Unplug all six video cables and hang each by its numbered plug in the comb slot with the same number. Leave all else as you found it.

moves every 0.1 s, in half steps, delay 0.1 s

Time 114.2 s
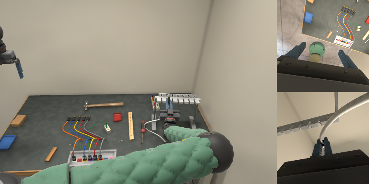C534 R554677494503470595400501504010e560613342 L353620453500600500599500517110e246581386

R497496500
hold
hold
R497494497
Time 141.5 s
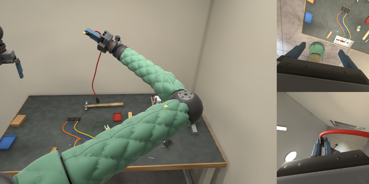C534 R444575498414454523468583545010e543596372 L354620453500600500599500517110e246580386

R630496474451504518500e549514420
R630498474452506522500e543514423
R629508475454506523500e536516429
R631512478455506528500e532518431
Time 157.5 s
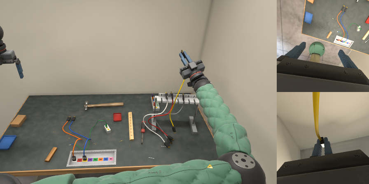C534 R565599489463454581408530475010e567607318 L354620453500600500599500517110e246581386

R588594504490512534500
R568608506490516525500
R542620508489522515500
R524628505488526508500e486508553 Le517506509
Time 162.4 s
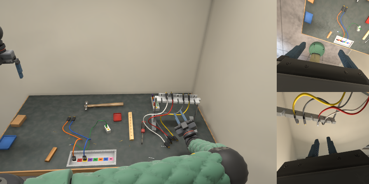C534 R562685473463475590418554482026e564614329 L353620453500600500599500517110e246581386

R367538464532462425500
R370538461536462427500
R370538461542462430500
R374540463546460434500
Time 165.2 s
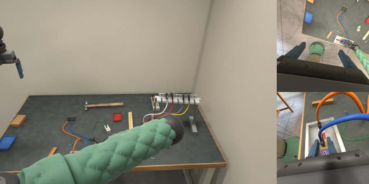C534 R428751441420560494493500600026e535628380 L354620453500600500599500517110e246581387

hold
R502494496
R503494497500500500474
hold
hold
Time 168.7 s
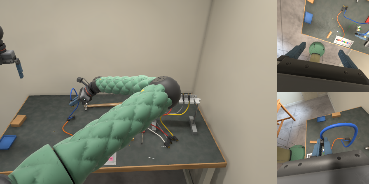C534 R410673480419559494493500600010e528593389 L354620453500600500599500516110e246581387

R478370556489504553500e478556526
R486364550481506563500e479566525
R500366541472506564500e478560523
R506374530462506559500e479548522
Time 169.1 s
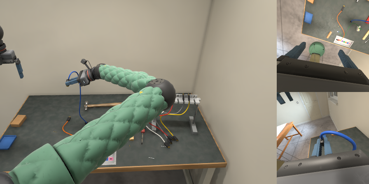C534 R405646493404528492494506600010e525599392 L354620453500600500599500517110e246580387

R510380520454502556500e479540519
R518382514449498551500
R522386510447496548500
R528386507447494546500e490522509
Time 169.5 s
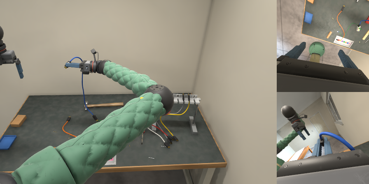C534 R408620499401486492487534593010e525606393 L354620453500600500599500517110e246581386

R539380505446494539500e501500499
R549376504443496530500e516486485
R568378500442502520500e533472468
R584392494444504510500
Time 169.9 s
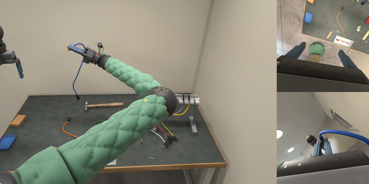C534 R416595501410457501471563572010e529605389 L354620453500600500599500516110e246581387

R605414488444506507500
R617436483446506512500
R626462480447506516500e554488426
R630478479447506519500
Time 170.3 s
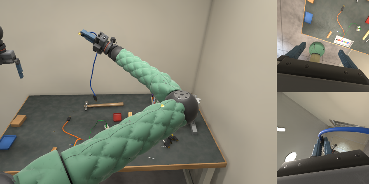C534 R438577499414454523467584543010e543599372 L354620453500600500599500517110e246581387

R630490476448506520500
R633498474451506523500
R630508476455504528500
R630516479455504530500e530512432
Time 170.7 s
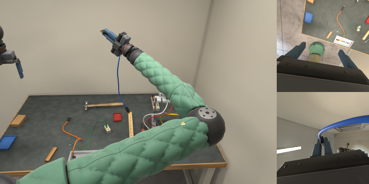C534 R467575495423454544454588510010e556600351 L354620453500600500599500517110e246581386

R631526483456506535500e526510436
R632532485457506536500
R629544490460506539500
R623548493463506542500
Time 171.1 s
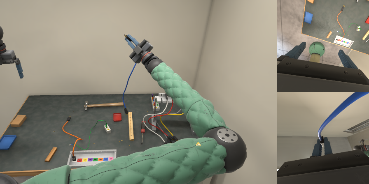C534 R496581491436454562433573485010e563603333 L354620453500600500599500517110e246581387

R622560497465506545500
R618568498470506547500
R609580501472508550500
R596592502477508548500
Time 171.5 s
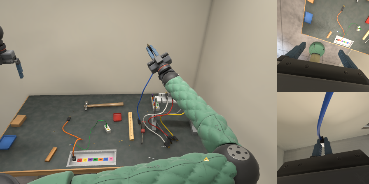C534 R523594491454454576413541473010e566606323 L354620453500600500599500517110e246581387

R578604502482512543500
R562616503486516535500
R542626505486522523500
R525628507488528514500
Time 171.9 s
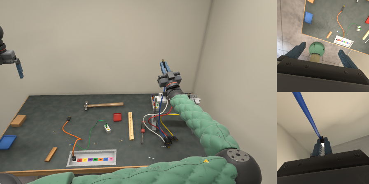C534 R541617492476455586403507477010e566607322 L354620453500600500599500517110e246581387

R510634508487530506500
R501636507487530501500e481514568
R498630507489524499500e477516578
R498622507490516498500e474518575
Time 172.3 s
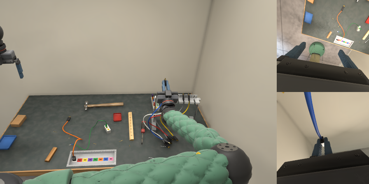C534 R545647494497462593400500497010e564610330 L354620453500600500599500517110e246581387

R496606504493510498500e472522574
R496590501
R497560500499502501500
R497540497
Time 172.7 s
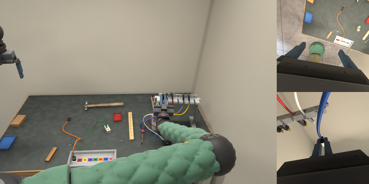C534 R545671495504466594400501505010e560613341 L354620453500600500599500516110e246581387

R497514497
R499500496
hold
hold
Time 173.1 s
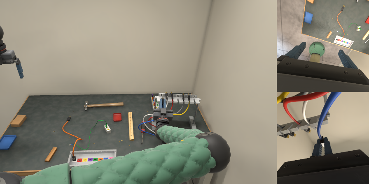C534 R545677495505467594400500505010e559615344 L354620453500600500599500517110e246581386

hold
R499496501
R499496514
R500498530500498500500
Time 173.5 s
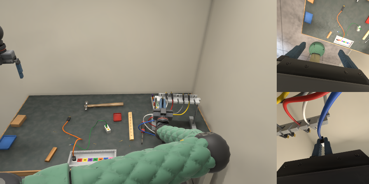C534 R545677496505467594400500505010e559615344 L354620453500600500599500517110e246581386

R501498543
R502498550
R499498544e467512562
R500496535
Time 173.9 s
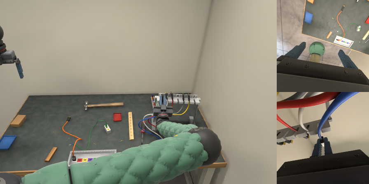C534 R546677506504467594400500504010e555617351 L354620453500600500599500517110e246581387

R500494530
R502496526
R499498525
R498500521500500500511
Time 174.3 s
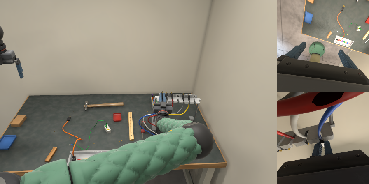C534 R546677513504467594400500504010e552618358 L354620453500600500599500517110e246581386

R499500511
hold
hold
hold
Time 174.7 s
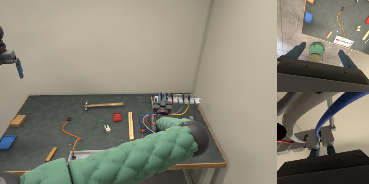C534 R546678515504467594400500504021e550619361 L354620453500600500599500517110e246581386

hold
hold
hold
hold
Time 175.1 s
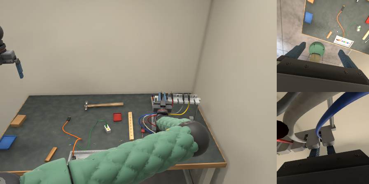C534 R546678515504467594400500504021e550619361 L354620453500600500599500517110e246581386

hold
hold
R498494480
R498494462
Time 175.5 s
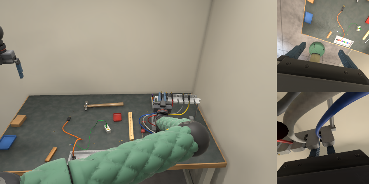C534 R546678515504467594400500504021e550619361 L354620453500600500599500517110e246581387

R497492435
R493492415500498497505e523490460
R482494392499494487500
R467498381498488474500
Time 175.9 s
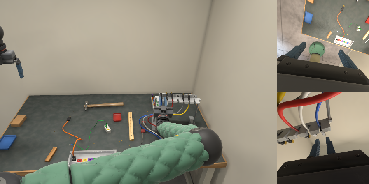C534 R545678500503468595400502504022e556617351 L354620453500600500599500516110e246581386

R444508388499478455500
R420520403503468435500
R402532425509462424500
R392540444514462420500
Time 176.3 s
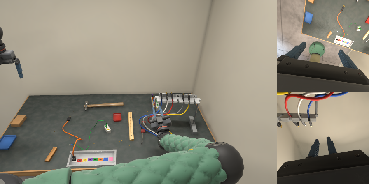C534 R532681478476471593408537488026e563613333 L353620453500600500599500517110e246581386

R386542455521462422500e490502531
R390540459525464426500e487504539
R391538461532464428500e486512538
R396538460536464432500e484514545
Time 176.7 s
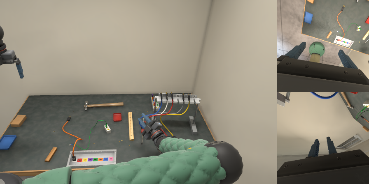C534 R510690469440482578447582478026e563613334 L354620453500600500599500516110e246581387

R394540458541462433500
R399540460546460434500
R397542458548460437500
R401542460552460442500
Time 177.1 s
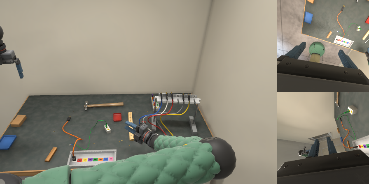C534 R488700461416497555496600500026e561615339 L354620453500600500599500516110e246581387

R401540460555458445500
R406540462556458446500e473504560
R411540462556458452500e472502561
R410540460559454455500e469504564
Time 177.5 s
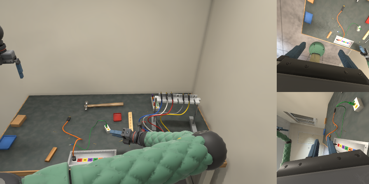C534 R468709453406516530528586543026e558616347 L354620453500600500599500517110e246581387

R415542463559454457500
R417542468560452459500
R421548469560452462500
R423552472558450463500e456504573
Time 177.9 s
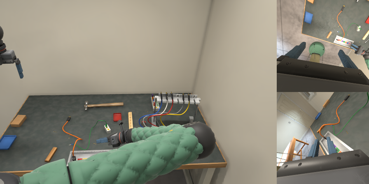C534 R450719446407537509527547584026e553616357 L354620453500600500599500517110e246581387

R420560475555450466500e444506587
R416568479552450468500
R416576482538462476500
R420572489520478487500
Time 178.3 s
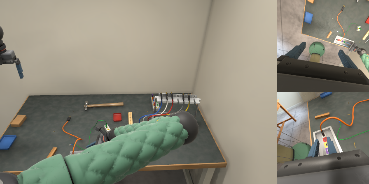C534 R433734442418557496499506600026e543617371 L353620453500600500599500516110e246581387

R430562488509490495500
R441546492e450540549
R454534494
R463524495
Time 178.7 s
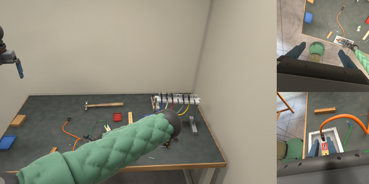C534 R419746441420560494492500600026e533625383 L354620453500600500599500516110e246581387

R472516496
R478510496
R487506495
hold
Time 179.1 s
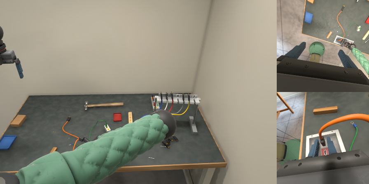C534 R413751440420560494492500600026e529628386 L354620453500600500599500517110e246581387

hold
hold
R499496501
R499498501501500499474
hold
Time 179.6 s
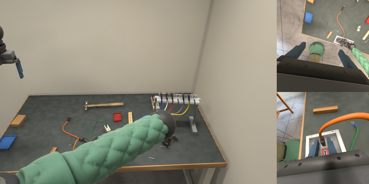C534 R413751440420560494492500600026e528629387 L354620453500600500599500517110e246581387

hold
hold
hold
hold
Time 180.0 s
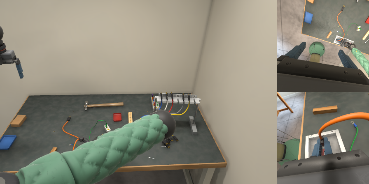C534 R413751440421560494492500600010e528629387 L354620453500600500599500517110e246581387

hold
R499494499
R497490500
R497486500
R497480500
R497476500
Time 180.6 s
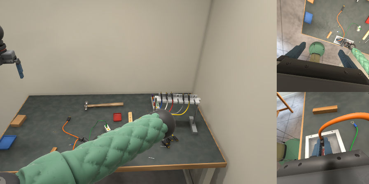C534 R413751440421561494492500600010e528628387 L354620453500600500599500517110e246581387

R497474500
R499472499
R499480496
R499488499
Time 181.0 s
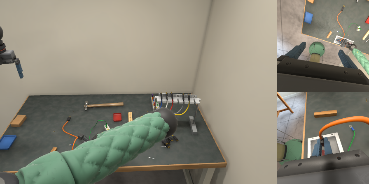C534 R413746440421561494492499600010e529626386 L353620453500600500599500517110e246581387

R499494499
hold
hold
R497478497
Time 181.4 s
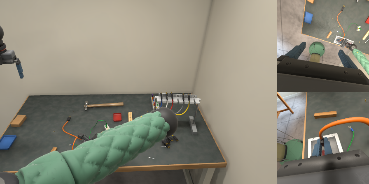C534 R413746441421560494492500600010e530625386 L354620453500600500599500517110e246581387

R497456497e498476507
R494432505500500500500e500464506
R491414517e498456507
R484398536e488444519
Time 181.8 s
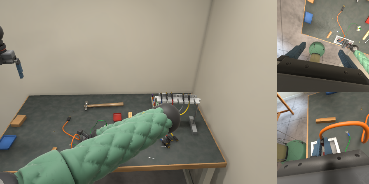C534 R412735442420560494493500600010e531620386 L354620453500600500599500517110e246581387

R478388553e488458516
R473386562e482464519 Le510506508
R471382569e475456529
R470388568e466454534 Le510510508
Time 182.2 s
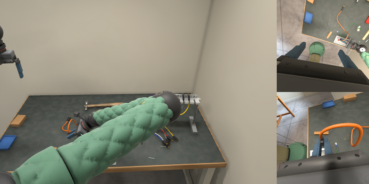C534 R408712454421560494492500600010e531608387 L354620453500600500599500517110e246580387

R469386566e463456534
R469384566e462456532
R470384568e457456533
R471386567500500503500e457466533
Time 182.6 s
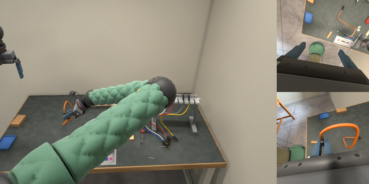C534 R402689469421560494492500600010e525596392 L354620453500600500599500517110e246581387

R471382569501500507500e459476532
R474382564499500520500e472510526
R477372564495502537500e482538519
R489368559490504552500e491562514
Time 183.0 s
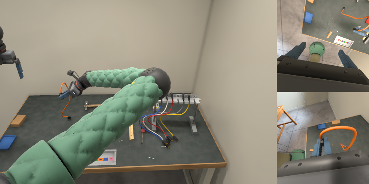C534 R396664484415552493492500600010e520589395 L353620453500600500599500516110e246581387

R499366552484504563500e494578511
R512362543474506567500e492576512
R521368532466504564500e490564512
R527376524459502559500e487554512
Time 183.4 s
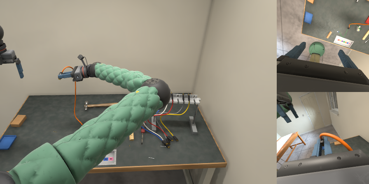C534 R397636495401511492493512599010e521600396 L354620453500600500599500517110e246580387

R532380517454498556500e488544508
R539384510452496552500e491536508
R548382511450494549500e494524505
R555380510449494539500e506506495
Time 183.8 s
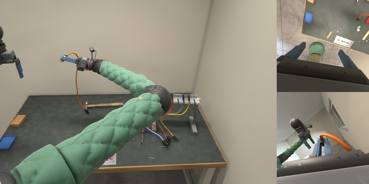C534 R405611499405470494482540590010e523606394 L353621453500600500599500517110e246580387

R563376507449496525500e518482487
R578386499450500513500e535472468 Le511510509
R589398494450502508500e545464454
R604418486452504506500e552468442
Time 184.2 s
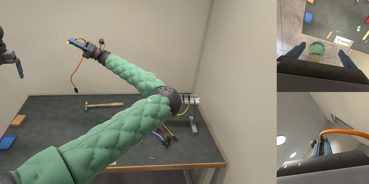C534 R420587501411455507472566569010e531603387 L354620453500600500599500516110e246581387

R614434483451506509500e556480433
R620458477453506511500e556494428
R623476472455504513500e553502425
R626488469455504516500e549502423
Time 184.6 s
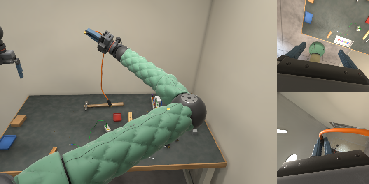C534 R445575497415454527468585543010e545598369 L354620453500600500599500517110e246581387

R629494466455504519500
R628500468458504519500
R627504471458504522500
R630512474459506526500
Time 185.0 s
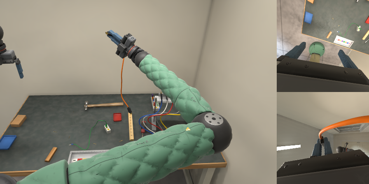C534 R473575491423455545456589515010e557600348 L354620453500600500599500517110e246581387

R628518478460506528500
R632524482462504532500
R631530486463504534500
R626538490466506534500
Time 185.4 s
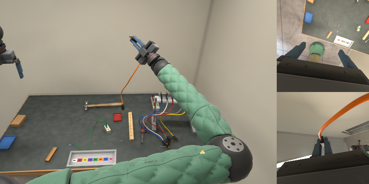C534 R502580487435454561437577491010e564604330 L354620453500600500599500517110e246581387

R626540493469506537500
R625542495470504538500
R628546495471504540500
R628548495474506543500
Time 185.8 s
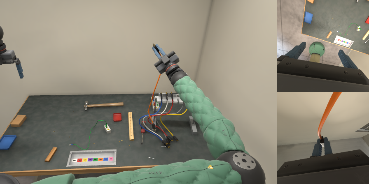C534 R530590486450454574419554478010e567606319 L354620453500600500599500517110e246581387

R623552496475506544500
R618564498481506544500
R602576502484508542500
R585594507486514535500
